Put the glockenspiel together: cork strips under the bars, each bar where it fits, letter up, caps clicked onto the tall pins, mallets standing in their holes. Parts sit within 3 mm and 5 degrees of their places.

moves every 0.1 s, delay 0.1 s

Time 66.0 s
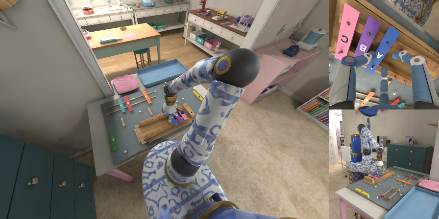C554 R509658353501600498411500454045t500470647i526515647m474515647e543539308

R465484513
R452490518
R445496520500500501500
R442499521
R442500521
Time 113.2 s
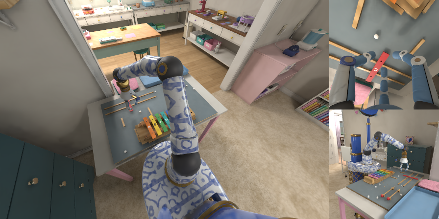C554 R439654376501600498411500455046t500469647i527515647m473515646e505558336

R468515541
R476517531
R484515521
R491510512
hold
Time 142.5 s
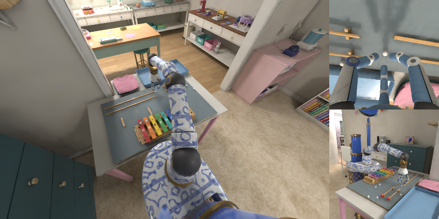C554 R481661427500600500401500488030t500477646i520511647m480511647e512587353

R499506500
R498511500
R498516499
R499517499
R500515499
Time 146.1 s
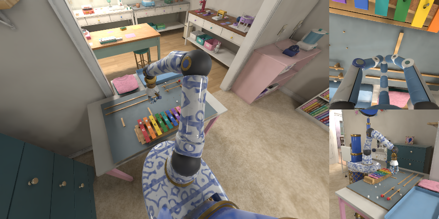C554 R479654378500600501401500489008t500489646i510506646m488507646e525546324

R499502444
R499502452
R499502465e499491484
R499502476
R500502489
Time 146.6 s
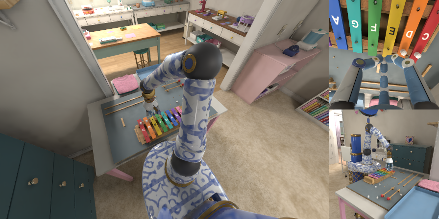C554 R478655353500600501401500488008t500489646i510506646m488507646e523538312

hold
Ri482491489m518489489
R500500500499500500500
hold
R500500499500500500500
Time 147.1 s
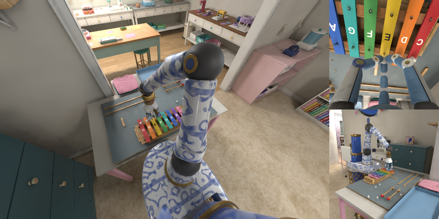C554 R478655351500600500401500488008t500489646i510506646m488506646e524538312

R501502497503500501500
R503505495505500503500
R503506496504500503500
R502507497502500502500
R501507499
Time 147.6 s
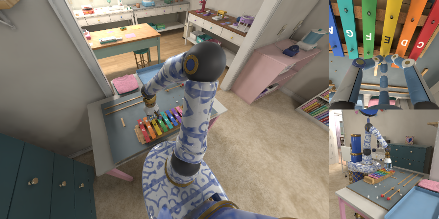C554 R479657350497600505401498488008t500489646i510506646m488506646e523536310

R500508499501500500500
R500508500
R500507500
R500506500
hold
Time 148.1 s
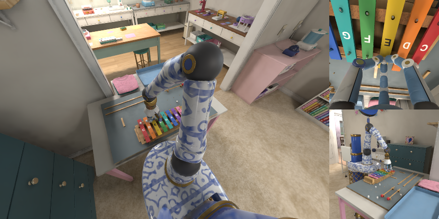C554 R479661350497600506401497488008t500489646i509506646m488506646e522537312

hold
hold
R500499499
R500496499
R500497500i484491490m519490488
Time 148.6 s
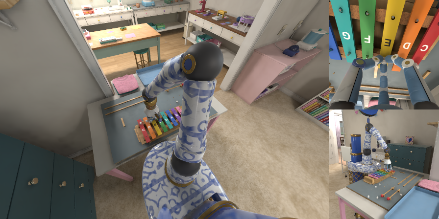C554 R480660350497600506401497488008t500489646i509506646m487506646e522537311

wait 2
R500499500t500507496i491495495m511495494
R500500500t500499500i499500500m500499500
Ri501500500m499500500
Rt500499500i501501500m498501500
Rt500498500i502501500
Rt500498500m498501500
Rt500491500i508504500m494504500
hold
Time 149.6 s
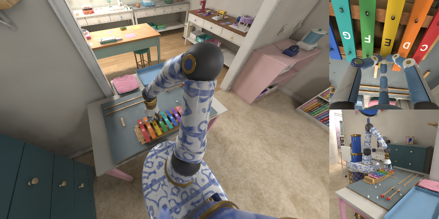C554 R480660350497600506401497488015t500485646i512508647m485507647e523537311

Rm496503500
R500499500
R500492500m500501500
R500484500
R500480500t500499500
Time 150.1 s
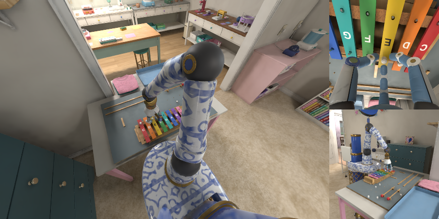C554 R479659350497600506401497488029t500478646i519511647m480511647e523536310

R500481499
R500488500
R500495500
hold
hold
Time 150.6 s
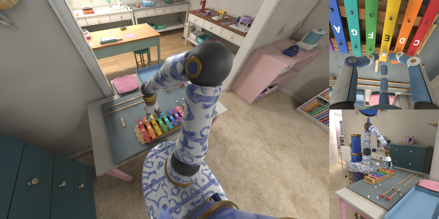C554 R479652350497600506401497488030t500477646i519511647m480511647e523534303

hold
B500496500
B500489500
B500479500
B500471499
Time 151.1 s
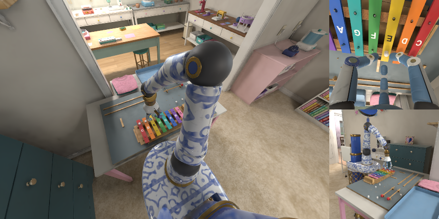C554 R480652350497600506401497488030t500477646i519511647m480511647e524534304

B499462499
B499456500
B499449500
B499445500
B499444500
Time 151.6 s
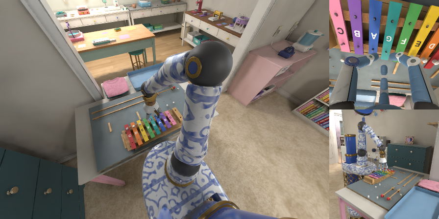C554 R479652350497600506401497488030t500477646i519511647m480511647e523534303

B499442500
B499443500
B499445500
B499449500
B500454500
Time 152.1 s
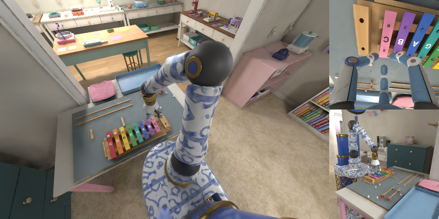C554 R479652350497600506401497488030t500477646i519511647m480511647e521534302

B500460500
B499468500
B499477500
B500486500
hold
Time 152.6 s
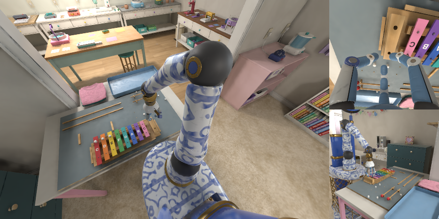C554 R479652350496600506401497488030t500477646i519511647m480511647e523534303

R499500500
hold
hold
R496501508500503500500t500501500i499499500m502499500
R490502517500506501500i497498499m503498499
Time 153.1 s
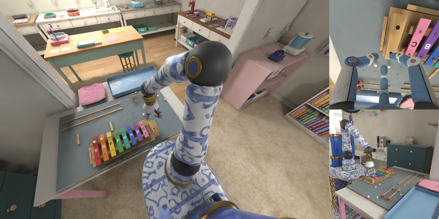C554 R479652351497600506401497490029t500477646i519511647m480511647e523534305

R483502530500510501500t500509496i488493494m512493494
R477502542501514501500t500503500i498499500m502499500
R471502551501517502500t500506498i493496497m508496497
R468501555501518502500t500497502i504503503m496503503
R468500558501519502500t500501500i497499499m503499499
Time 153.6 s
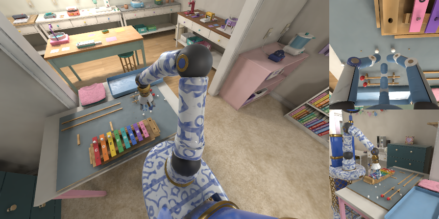C554 R466653373496600506401495515014t500483645i512507644m488507644e518544323

R468500558502520502500t500498502i505503502m495503502
R468500558502520503500t500499501
R467501558502520503500i504502502e474538531
R468503558502519503500e471544530
R468505557502519503500e466550527
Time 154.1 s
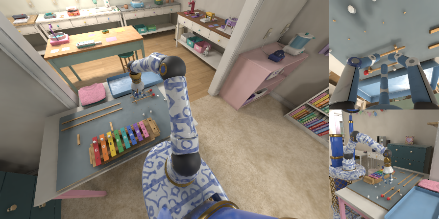C554 R450653403495600508413492548023t500481646i517510646m484510646e504564340

R471511552502517503500
R475517545502515503500
R483517532502511502500
R489513520502507501500
R495507510
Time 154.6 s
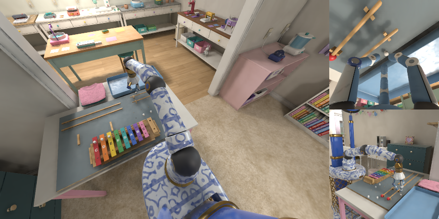C554 R440660422494599510426489567023t500481646i517510647m483510646e489588348

R498503504
hold
hold
R499504501501500501500
R498510501501501501500
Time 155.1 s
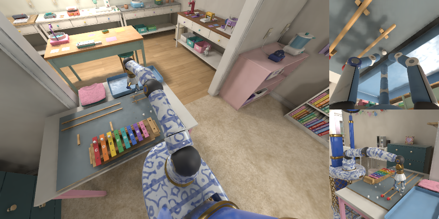C554 R438662424494599512427487567023t500481646i517510647m483510646e486593348

R498516500
R498518500501500501500
R500515500
R501510500
R500505500
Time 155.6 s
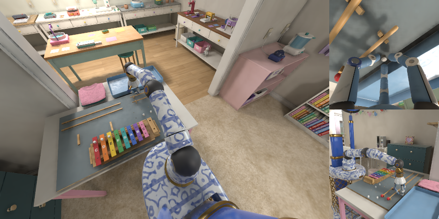C554 R438670424493599513428486567023t500481646i517510647m483510646e487595349

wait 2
R500500500
hold
Rt500505500i496497500m503498500
R500501500
Ri495497500m504498500
Rt500505500i495497500m504498500
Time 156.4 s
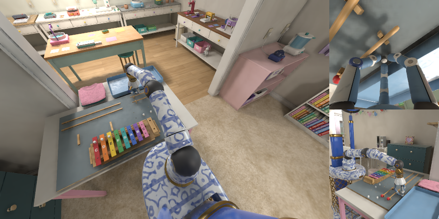C554 R438670424493599513428486567017t500484646i515508647m485509646e487595349

Ri495497500m504498500
Rt500505500i495497499m504497500
R500501500t500503498i494497496m504497497
Rt500508495i488493492m511493493
Rt500514491i482490487m518489487
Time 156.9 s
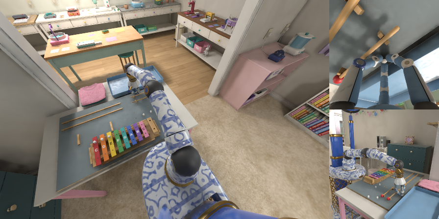C554 R438670424493599513428486567010t500487647i511506647m488507647e487595349

Ri482490488m518490488
hold
Rt500513493
hold
hold
R500496500
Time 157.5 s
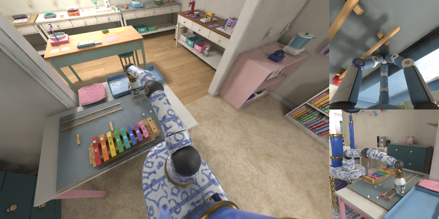C554 R438671424493599513428486567008t500488646i510505646m489507646e487595349

R500489500
R500481498
R500474496
R498470487
R496471472499500499500
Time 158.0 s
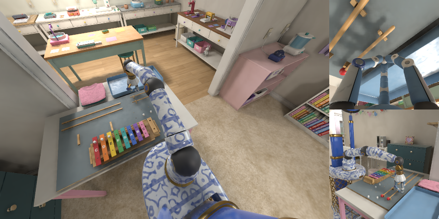C554 R437660421492599513428486567008t500488646i510505646m489507646e488587347

R494477456498500498500
R493487445497500498500
R493495440497500499500e510459480
R493498439497500499500
R492499438496500499500
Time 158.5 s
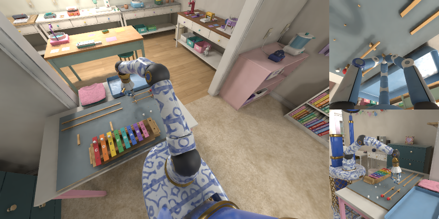C554 R434654397495599511428489568008t500488646i510505646m489507646e493567339

R491499437496500498500
R491500438496500498500
R491500438
R491500439497499499500
R491500438496499498500
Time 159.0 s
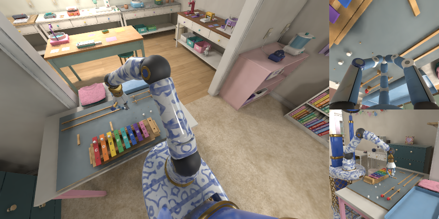C554 R430654365497600507427493568008t500488646i510505646m489507646e493552326

R491500438496500498500
R492500439497500498500
R492501443497500499500e495491483
R493502448497500499500e495494487
R494502459497500499500
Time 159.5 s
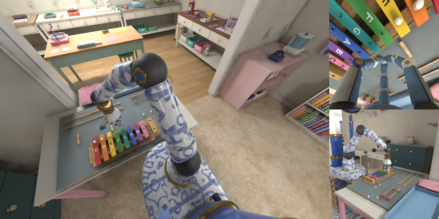C554 R425655331499600502427498568008t500488646i510505646m489507646e489544312

R495502471
R497502484
R499501493
R500500498i482492489
hold
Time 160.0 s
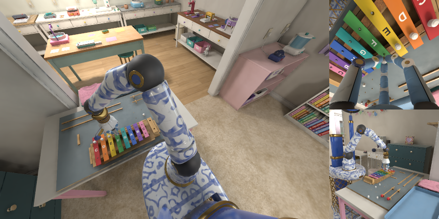C554 R424655323500600500427500568008t500488646i510505646m489507646e488544310

hold
hold
hold
R501500500
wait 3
R500502498504500501500
R499504497507500502500
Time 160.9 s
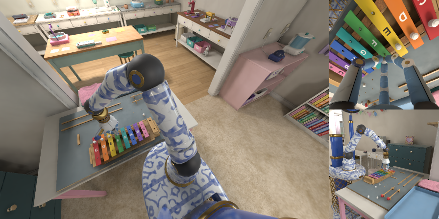C554 R424656323500600500427500568008t500489646i510506646m489507646e488544310

R498505497507500503500
R499506498504500502500
R500507499502500501500
R500508500
R500509500
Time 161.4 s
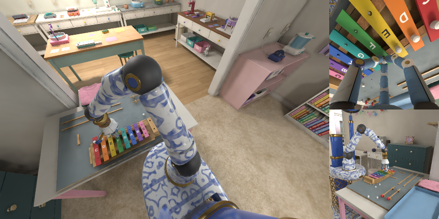C554 R424659322497600509427491568008t500489646i510506646m489507646e486543307

R500508500
hold
R500505500
Ri483491490
hold
R501503500
R501500500
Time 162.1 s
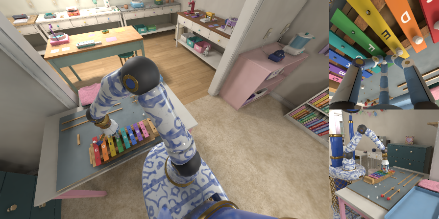C554 R423661322496599509427491568008t500489645i510506646m489507645e485543307

R501497500
R500497500
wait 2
R500499500t500507497i491495495m509495495
R500500500t500501500i500500501m501500500
Rt500499500i501501500m499501500
Rt500499500i501501500m499501500
Rt500498499i502501499m499501499
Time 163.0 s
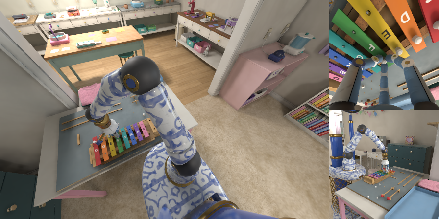C554 R424660322497600509427491568013t500486646i512507647m487508646e485543307

Rt500498499i502501499m498501499
Rt500492500i509505500m493504500
Rt500492501i508504501
Rm496502501
R501498500
R501492501t500499500
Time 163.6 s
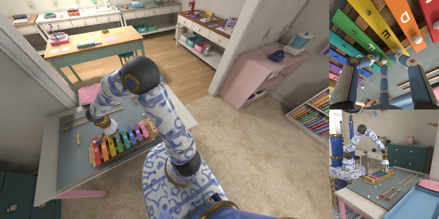C554 R424660322497600509427491568028t500478646i519510647m481511646e485543307

R504486504500499500500i501501500
R512484515500498500500
R522487527499497499500m499500500
R531492537498496498500
R535496541497495498500
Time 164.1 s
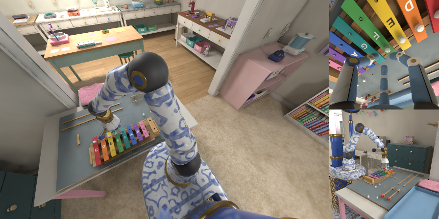C554 R429654328497600509425492566030t500477646i520512647m481511646e492540306

R536499544497495499500
R537500545497495499500
R537500544498495498500e522506519
R536501543498495498500
R532502538498496499500
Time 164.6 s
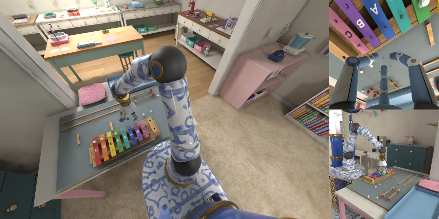C554 R448653351498600503419497559030t500477646i520512647m480511646e504541315

R527503533498497499500
R519503523499498499500
R512503514500498499500
R506501507
hold
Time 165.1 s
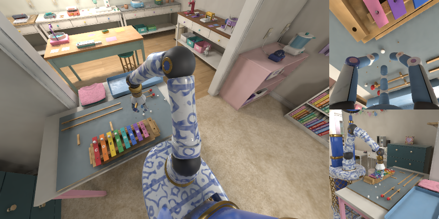C554 R460654365500600500416500554030t500477646i520512647m480511646e510544322

hold
R499501500
R500508500
R501518500500501500500
R500528500
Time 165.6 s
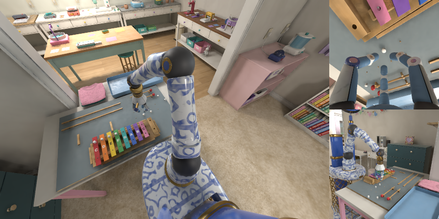C554 R461658366500600500416500555030t500477646i520512647m480511646e509546324

R500532500
R500527499
R501518499
R500508500
R500503500
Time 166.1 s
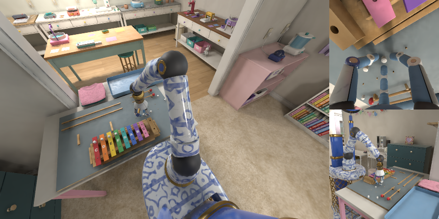C554 R461670366500600500416500555030t500477646i520512647m480511646e506550329

hold
hold
R500499501t500502500i497498500m502499500
R501500501t500505500i495497500m504498500
R501500501
Rt500505500i495497500m504498500
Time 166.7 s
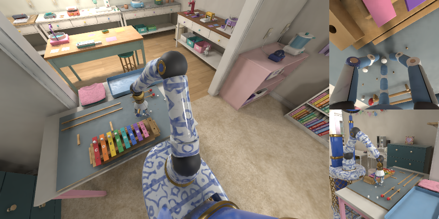C554 R461670366500600500416500555024t500480646i517510647m482510646e506551329

Rt500505500i495497500m504498500
Rt500505500i495497499m504498500
Rt500505500i495497499m504498500
Rt500505500i495497500m504498500
Rt500499500i499500500m504498500
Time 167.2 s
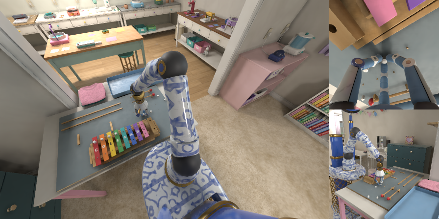C554 R461670366500600500416500555012t500487647i512507647m487508647e506551329

Rt500505497i493496496m506496496
Rt500511494i486492490m513492492
hold
Rm512494493
R500499500i488493493
